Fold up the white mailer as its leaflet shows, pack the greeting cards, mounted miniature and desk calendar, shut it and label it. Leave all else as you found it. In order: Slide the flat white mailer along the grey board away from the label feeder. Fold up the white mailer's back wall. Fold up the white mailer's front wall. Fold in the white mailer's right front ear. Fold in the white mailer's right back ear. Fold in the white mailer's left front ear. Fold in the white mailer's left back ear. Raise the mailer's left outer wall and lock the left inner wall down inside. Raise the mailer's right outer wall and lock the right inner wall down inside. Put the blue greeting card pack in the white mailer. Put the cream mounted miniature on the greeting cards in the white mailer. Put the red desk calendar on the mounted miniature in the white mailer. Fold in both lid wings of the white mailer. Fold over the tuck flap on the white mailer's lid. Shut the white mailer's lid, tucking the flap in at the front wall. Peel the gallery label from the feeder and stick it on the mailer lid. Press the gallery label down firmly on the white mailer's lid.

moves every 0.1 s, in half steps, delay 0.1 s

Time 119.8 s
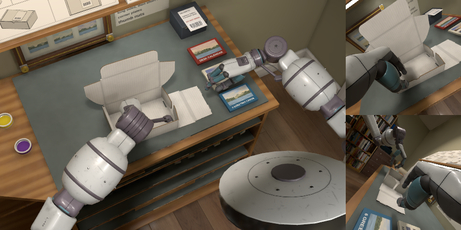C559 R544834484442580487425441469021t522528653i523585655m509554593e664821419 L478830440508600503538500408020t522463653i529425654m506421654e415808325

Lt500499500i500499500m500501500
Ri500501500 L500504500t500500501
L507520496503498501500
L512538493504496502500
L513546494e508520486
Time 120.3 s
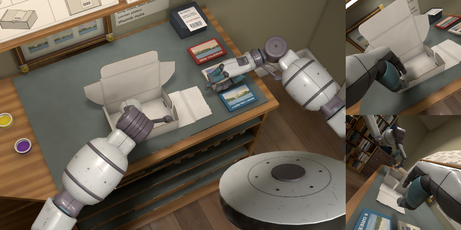C559 R544834484442580487425441469023t522528653i522588655m508554593e664821419 L479831440508600504539501408019t521462653i529423654m506422654e415809324

L506542498503498501500e507514489
L501542502e506512487
R499506498 L498542501
R487528482497492507500 L499536503
R476552470494486513500 L500536500
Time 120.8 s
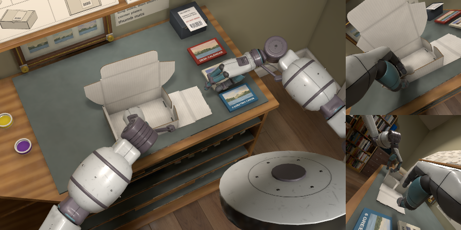C559 R544835484442580487426441469023t522528653i522588655m508554593e663822418 L480843439507600506540503408019t521462654i530422654m506422654e418814320

R478546473 L501524502
R490518492498496504500 L498508501
R500500500
hold
hold
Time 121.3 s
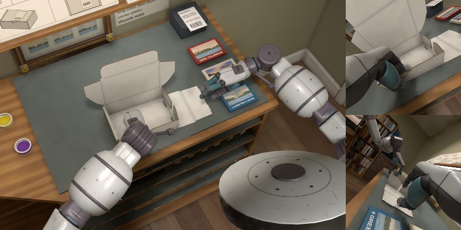C559 R541841479438576481431436466023t522528653i522588655m508554593e659827417 L480847439507600506540503408019t521462654i530422654m506422654e418815319

hold
hold
R499500498
R499500498
hold
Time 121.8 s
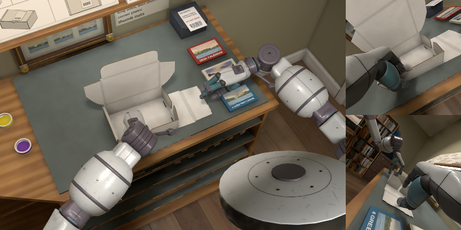C559 R541841479438576481431436466023t522528653i522588655m508554593e659827416 L480847439507600506540503408019t521462654i530422654m506422654e418815319

hold
Lt500495499i500503500m500503500
Lt500494499i500504500m500505500
Lt500494500i500504500m500505500
Lt500496500i500505500m500505500
Lt500497500i500505500m500505500
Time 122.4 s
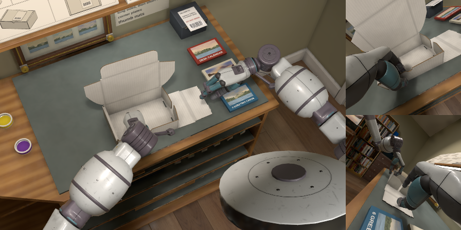C559 R541841479438576481431436466023t522528653i522588655m508554593e659827416 L480847439507600506540503408010t521457653i529426654m506426654e418815319

Lt500496500i500505500m500505500
Lt500496500i500505500m500505500
Lt500496500i500505500m500505500
Lt500495498i500503499m500502499
L500502500t501485494i500509496m500504497
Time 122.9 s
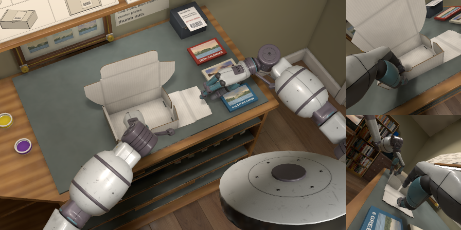C559 R541841479438576481431436466023t522528653i522588655m508554593e659827416 L480847439507600506540503408000t522453654i530433655m506433655e418815319

R497510499 L497496499499498498500t503474489i500515493m501508495
R491528496 L493482497498498497500t503473488i499517492m501509495
R489540493 L488472489499496491500t503473489
R492536495 L481472477503492486500
R487520494e494506499 L481480477503492486500
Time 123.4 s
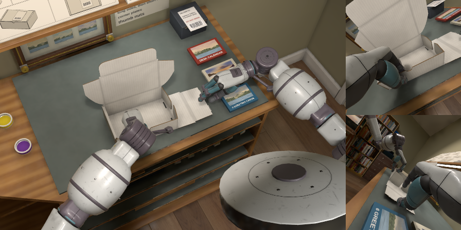C559 R539846479438576481431436466023t522528653i522588655m508554593e657829415 L479844438510599505541501409000t521451652i529434654m506433654e417814319

R470508486e491504501 L490490485m500510495
R456502478 L498496497501498497500
R451502474
R458500482502500499500t500499501 L499506503499500503500
R471496492504500495500 L500514500499500506500
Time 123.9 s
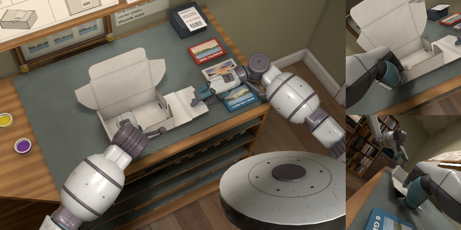C559 R532849475438576481431436466022t521528653i522588655m508554593e654831415 L477842435515599507545500411000t521450652i528433654m505433654e415813313

R485494502 L501522502497500507500
L503526501495500508500e505502511
R498500501500500500500 L502524503495500508500e503502512
L501520502497500507500e504502510
L501516502498500504500
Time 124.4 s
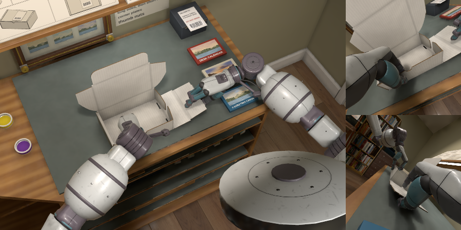C559 R528848474440578482430438465024t521527654i522588655m508554593e652831417 L477847436509599504545500411000t521451652i528433654m505433654e417814316

Rt500501499
hold
Rt500502499
hold
R492488503502500496500t500501500 L499510498
R481468503505498492500
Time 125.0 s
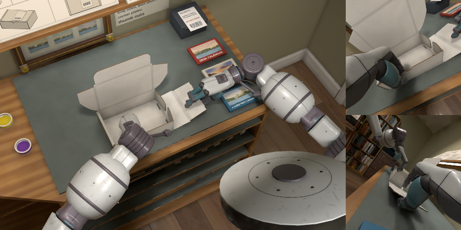C559 R528848474440578482430438465023t521528653i522588655m508554593e652831417 L477848436508600504545500411000t521451652i528433654m505433654e417814316

R469450500507498489500
R461444494508500486500e490464540
R453442489506500484500
R447442484506500484500
R442448480506500487500
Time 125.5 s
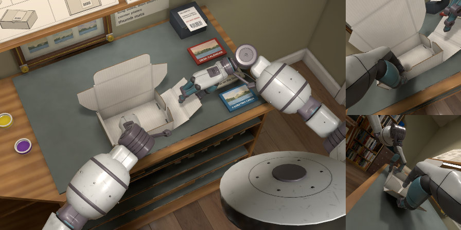C559 R520837473449585486424448461024t522527653i522588655m508554593e650824425 L477848436508600504545500411000t521451652i528433654m505433654e417814316

R437454476505500490500
R437464476505500492500t499503500
R440472476504500495500
R443482477500500500500
R448488478497500507500
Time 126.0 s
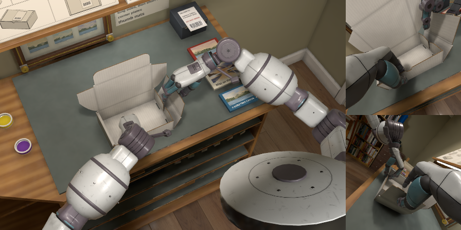C559 R504826467457590490419457459023t521528653i522588655m508554593e638820433 L477848436508600504545500411000t521451652i528433654m505433654e417814316

R455494481494500516500
R464500485489500524500e483536477
R473510487485500529500
R477516491483500532500
R480524491484500534500
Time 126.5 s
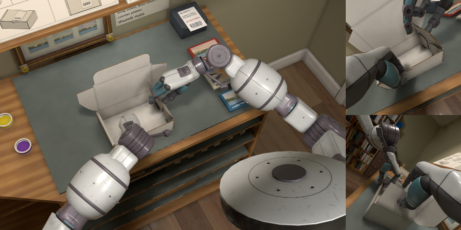C559 R495825462443580482428441464024t521527653i522588655m508554593e632829427 L477848436508600504545500411000t521450652i528433654m505433654e417814316

R480532491482500535500
R493522497487500527500t501503500
R511496507
R531474518501500502500t501499500
R543474523501500494500t501497500
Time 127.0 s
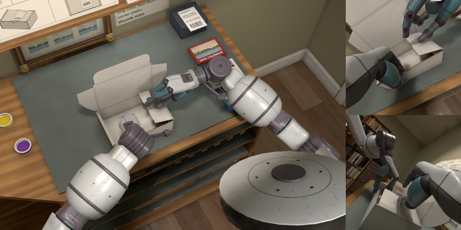C559 R492827461428565475442424470019t521532653i522588655m508554593e629838419 L477848436508600504545500411000t521451652i528433654m505433654e417814316

R550486527503500493500t501496500e540474515
R557498530503500493500
R565504535t500497500
R572508539501500497500t500498501
R580510544
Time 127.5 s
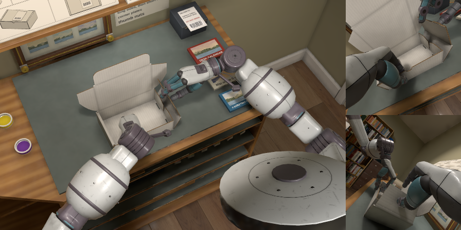C559 R508824469431568477439427469023t522527653i522588655m508554593e640832421 L477848436508600504545500411000t521450652i528433654m505433654e417814316

R588512546t500501500e545480500
R582520543
R568530537
R540550522
R516564511 Lt503474489i501518492m501509496
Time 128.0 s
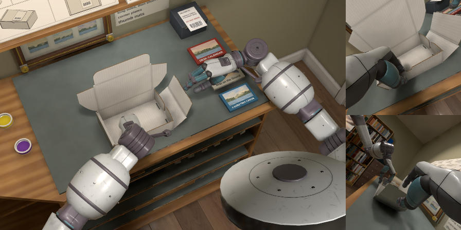C559 R528829479431568477439427469023t522528653i522588655m508554593e648830419 L477848436508600504545500411000t521450652i528433654m505433654e417814316

R500558500
R497532499
R497508499
R498502501501500497500
hold
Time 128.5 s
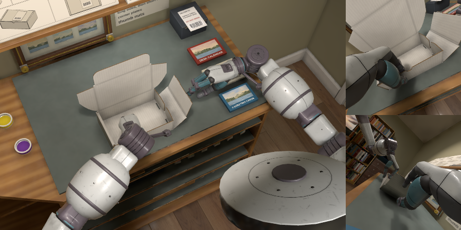C559 R529838480431568477439427469023t522528653i522588655m508554593e647833417 L477848436508600504545500411000t521451652i529433654m505433654e417814316

hold
R480504494500498500500
R460508485e479508504
R447504479498498501500e476510503 L500510500
R449496480498500504500e477510501
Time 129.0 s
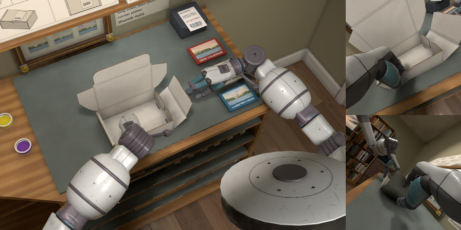C559 R524839478432569476438428468023t522528653i522588655m508554593e644834418 L477848436508600504545500411000t521451652i529433654m505433654e417814316

R450488477497500507500
R452488476497500507500
R451492474
R450496473498500504500
R451502474498500504500i499501500
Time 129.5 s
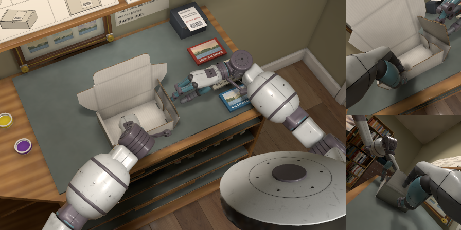C559 R512837472429566475441425469023t522528653i523588654m508554593e638836417 L477848436508600504545500411000t521451652i529433654m505433654e417814316

R452508476
R459508481505500492500e488498507
R469508484509502485500e501482521
R480506491514500474500i499501501
R488506496517500468500
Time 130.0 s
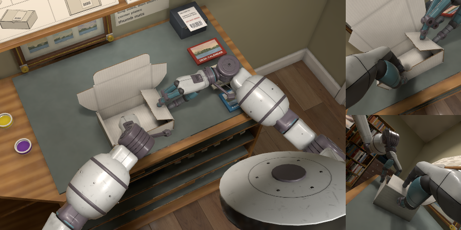C559 R501838466433570477437429467023t522528653i522588654m508554593e634835420 L477848436508600504545500411000t521451652i529433654m505433654e417814316

R492506498520500464500
R491508496519502462500
R489508498519500462500
R489508498520500464500i500498499
R489512498520500464500
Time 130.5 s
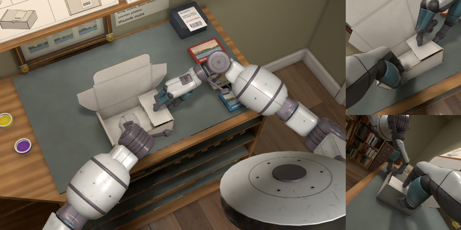C559 R500840465456589488421455459024t522528653i522590656m508554593e635826429 L477848436508600504545500411000t521451652i529433654m505433654e417814316

R490514495520500464500
R491516496519500462500
R491520496520500461500
R492522498520500461500
R493520500520500464500
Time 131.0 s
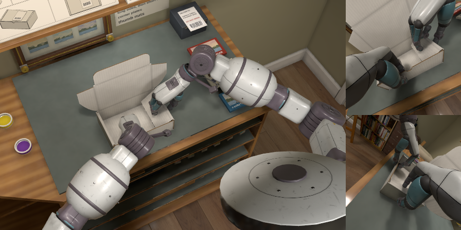C559 R499844465487599505412490454023t522528653i522588655m508554593e628816438 L477848436508600504545500411000t521451652i529433654m505433654e417814316

R493516500520500464500
R492514498520500464500
R492512498519500462500
R492510498518500465500e443466522
R494506499512500478500
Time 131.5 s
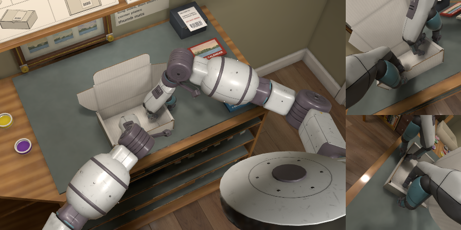C559 R498848465518596521415526455023t522528653i522588655m508554593e615809445 L477848436508600504545500411000t521451652i529433654m505433654e417814316

R498504501505500490500
hold
R501502502500500500500
Rt500501500
R501502502t500505500i500501500
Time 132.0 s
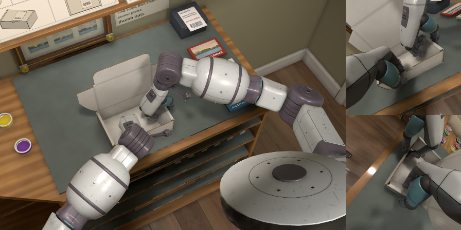C559 R498848465528592527418538457023t522528653i522588655m508554593e610805446 L477848436508600504545500411000t521451652i529433654m505433654e417814316

R504504502
hold
R504504502501500497500t500504500
R503504505
R503504505t499503500
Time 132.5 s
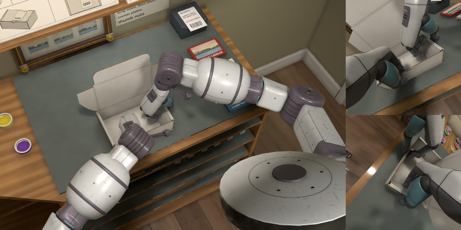C559 R499848465529592527418538457017t522534653i522590655m508554593e611805446 L477848436508600504545500411000t521451652i529433654m505433654e417814316

R505504504t499503500
Rt500503500
Rt500503500i499500500
R502504503501500497500t500503500
Rt500503500
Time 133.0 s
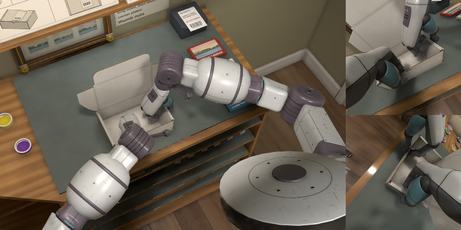C559 R499849465529592527418539457013t522539653i522591655m508554593e611805446 L477848436508600504545500411000t521451652i529433654m505433654e417814316

Rt500504499i501494499
R501504502i501493499m500500498
Rm500500497
Rm500500497
Rt500504499i501493499m500500497
Rt500505499i501492499
Rt500506498i501491499m500500498
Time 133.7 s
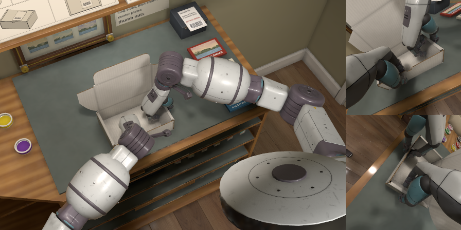C559 R499849465529592527418539457012t522540653i522590654m509554589e611805446 L477848436508600504545500411000t521451652i529433654m505433654e417814316

Ri501490499m500500498
R501502502500500500500t501507498i502489498
R505500504495500510500t501508498i502488498
R509498506488500522500t501509498i502488498m500500499
R511496507485500529500t501510497i502487498
R510496505484500531500t501510497i502487497m500500499
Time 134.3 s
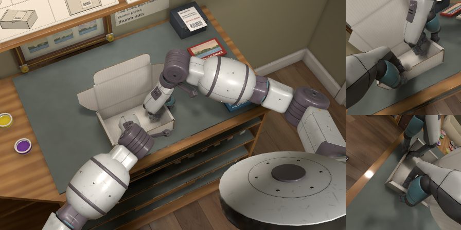C559 R500848466520596522415528455007t522543652i523587654m509554586e615807445 L477848436508600504545500411000t521451652i529433654m505433654e417814316

R509494506484500531500t501510497i502486497m500500499
R508494505485500529500t501510497i502486497m500500498
R505496504490500518500t501511497i502486497
R502498503495500508500t501512497i502485497
Rt501513496i502484496
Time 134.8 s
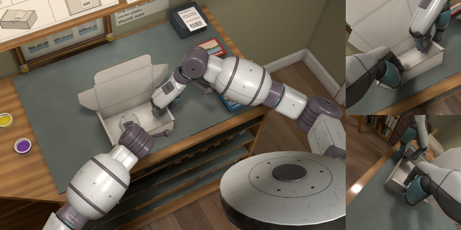C559 R501848466499599511411504454003t522546651i523584654m509554584e626813441 L477848436508600504545500411000t521451652i529434654m505433654e417814316

R498498501t501514495i502483495m500501499
R498498501t501511497i502486497
R494498499502500496500t501504499i501495499m500499500
R491500496505500490500t500499500i500501500m500499501
R487502494510500482500i500501500
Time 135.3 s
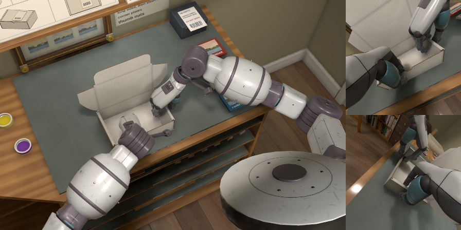C559 R500847466501599513412507454004t522544652i523584654m509554584e625812441 L477848436508600504545500411000t521451652i529433654m505433654e417814316

R487504494512500478500t500500499i500502500
R487506494513500473500t500501499
R491506496516500469500t500502499i500502500
R489506498517500468500
R491506496517500470500t500504499
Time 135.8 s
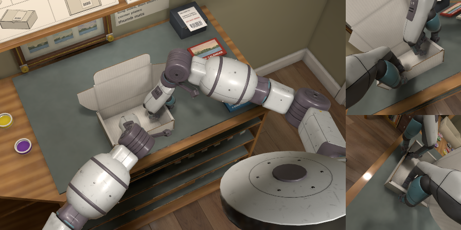C559 R499848465522595523415530456010t522540653i523587654m509554584e616808445 L477848436508600504545500411000t521451652i529433654m505433654e417814316

R493504497510500479500t500505499
Rt500507498
Rt500508498i500499500
Rt499501499i499501500m500500509
Rt499504499i500495500m500500508
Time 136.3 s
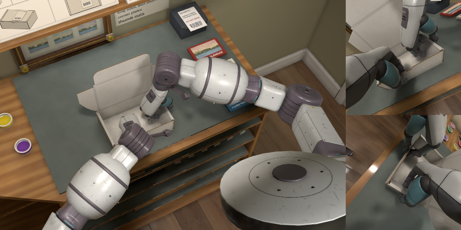C559 R499848465531591528419541458012t522538653i523589654m509554586e609805447 L477848436508600504545500411000t521451652i529433654m505433654e417814316

Rt501514496i502485497m500501503
R500504500t502526492i504475494m500500496
R501504502500500500500t503530489i505472492
R503504501i504473492m500500496
R500504500m500500496
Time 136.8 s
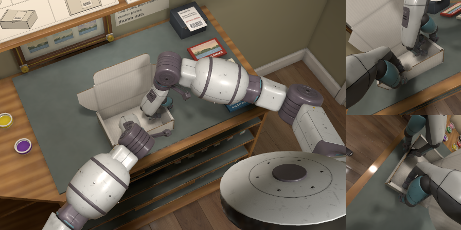C559 R499848466531591528419540458004t523543651i524580653m509554587e610805447 L477848436508600504545500411000t521451652i529433654m505433654e417814316

R499504498499500498500t502526490m500500496
Rt503526491i502487496m500500496
Rt503526490m500500496
Rm500501497
Ri502485495m500501498
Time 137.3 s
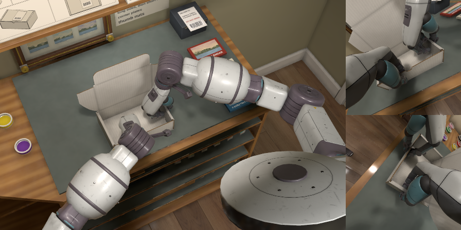C559 R500848466531591527419540458000t522547651i524573652m509554581e611805447 L477848436508600504545500411000t521451652i529433654m505433654e417814316

Rm500502498
Rm500501499
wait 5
R495506496500500500500
R499504498495500510500t504526490i502486495
R503502501488498522500
R507500503485498529500e554518487
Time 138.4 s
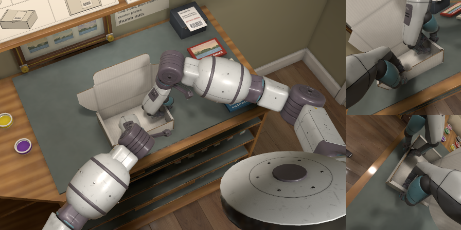C559 R500848466525593525417534457000t522547651i524573652m509556579e615807445 L477848436508600504545500411000t521451652i529433654m505433654e417814316

R507500503484500531500t505524490
R506498501484500531500t505526490i503481493
R504496502484500531500
R500496500490500521500i504479492
R499498498
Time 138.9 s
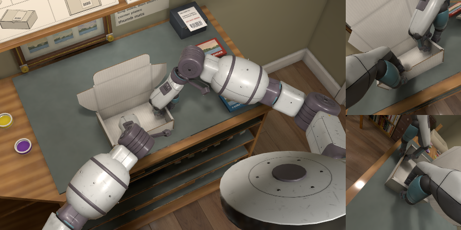C559 R501847467500599512411506454000t522551651i524575653m509556579e627812441 L477848436508600504545500411000t521451652i529434654m505433654e417814316

Ri504478491
hold
R496502498t505521491i503480492
R496508498t505516494i502485495
R496516498t504513495i501487495
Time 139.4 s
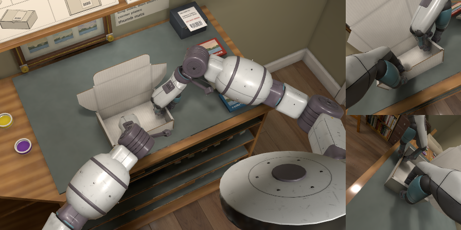C559 R501847467499599512411504454000t522551651i525575653m509556579e627812441 L477848436508600504545500411000t521451652i529433654m505433654e417814316

R496520498t504511496i501490496
R497524499t504510497i501492497
R497528499t504510497i501494498
R498530501t500510497
R498530501t500510497
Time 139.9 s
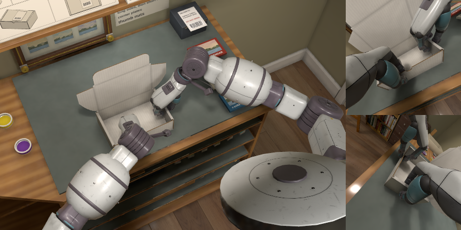C559 R501849467498599512411504454000t523549652i524574652m509556577e627813440 L477848436508600504545500411000t521450652i529433654m505433654e417814316

R501532502
R501532502t500510497i501496499
R501532502t500510497
R499534503
Rt500510497
Ri500497500
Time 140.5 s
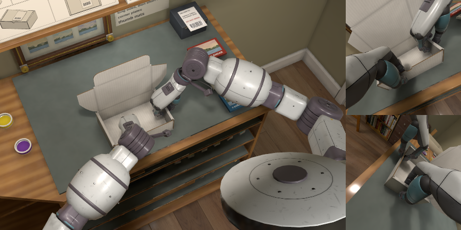C559 R500849467498599512411504454000t523547652i525573653m509556575e627813440 L477848435508600505545501411000t521450652i529433654m505433654e417814316

Rt500510497
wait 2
R502530503t500505498i500499499m500500502 L500508500t501487496i500509497m500505498
R502526503t500501500i500500499m500500501 Lt499500500i500501500m500501500
R504522502t500499500i500501500 L500506500t500501500i500499500m500499500
R504518502500500500500
R504514502t500500499i500502501 L500504500t500500499i500500499m500499499
R506506501t500499500i500502501 L500500500t500501500i500499500
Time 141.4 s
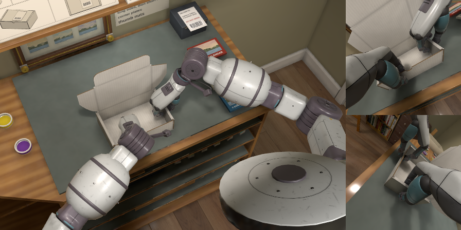C559 R500850466498599513412504454000t522545653i524574653m509557574e627814440 L477848435508600504545500411001t521452653i529431654m505431654e417814316

R506488501t500494500i499506501m500499503 Lt500505500i500496500m500495500
R504466502t499486500i498512501m500498510 L500498500t500511500i500490500m500490500
R504442502t499484500i498515501m500499511 Lt500513500i500488500m501488500
R513432501t499485501i498516501m500500510 L500494500t500512500i501488500m501488500
R535438506498500501500t500487500i499514500m500500508 L500476500t500511501i501489501m500489501
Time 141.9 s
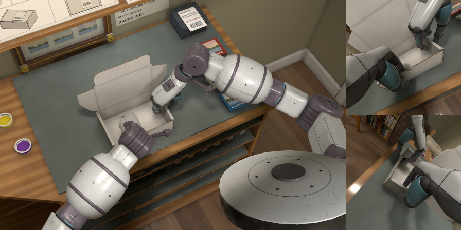C559 R501843467498599512411504454017t522533653i523586654m509555583e627811442 L477847436508600504545500411019t521462653i529422654m505422654e417814317

R559450515497500502500t500488500i499513500m500499506 L499454498t500511501i500489501m500489501
R582466521495500503500t500488500i500512500 L494438494501502502500t500509500i500492500
R596478524495500503500t500488500i500511500m500500502 L483434485499506503500
R601490526497498502500t500488500i500511500 L462438467499514503500m500498500e462450463
R601500526497496499500t500489500i500511500 L440448450499520503500e451438429
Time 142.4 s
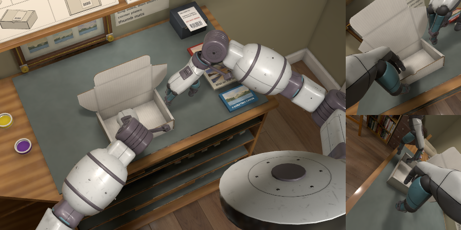C559 R517831471495599511411501454046t521514653i521607655m509554592e640806441 L475836434507600504543501410049t521477653i530407655m506408655e414810317

R603508527497496499500t500489500i500511500e581478479 L423458438498524504500e448430403
R601512528499496498500t500489500i500511500 L418462434498526504500e455428391
R603514532499496498500t500488500i500510499 L419462433498528504500e460422385
R604518529499494498500t500489499i500508498 L419462433498528504500
R604518529499494498500t500491499 L417464432498528504500
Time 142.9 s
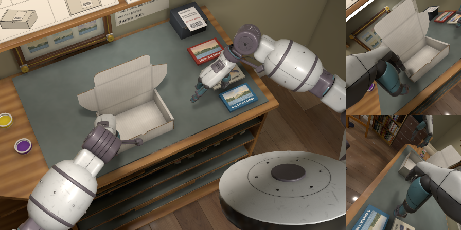C559 R543832478494599509413500451074t521495653i521626654m509554592e661800435 L457824419504600502524501403050t521477653i530407654m506407655e403792294

R602514530499496498500 L417462432497528502500
R600514531499496498500 L417464432497528502500
R595514530499496498500 L421464439499526503500
R563510517 L448478459499516503500
L479492485
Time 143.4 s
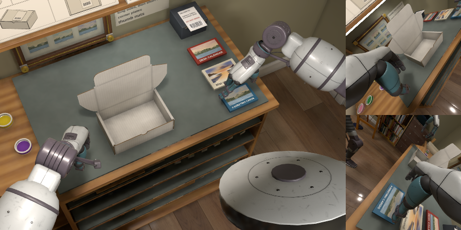C559 R570836486494599509415500447084t521486652i521627654m509554592e678794427 L434813401500600501497501400050t521477653i530407654m506407655e399770265

R501504502
hold
hold
hold
R501498497 L502500496
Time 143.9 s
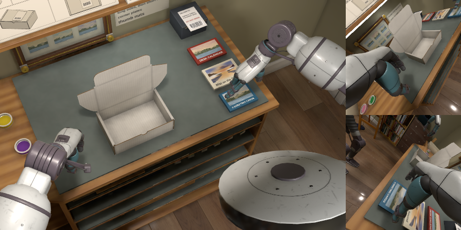C559 R572837486495600508415500447084t521486652i521627654m509554592e678794427 L433813401500600500497500400050t521477653i530407654m506407655e399770265

hold
R499500498
hold
hold
hold
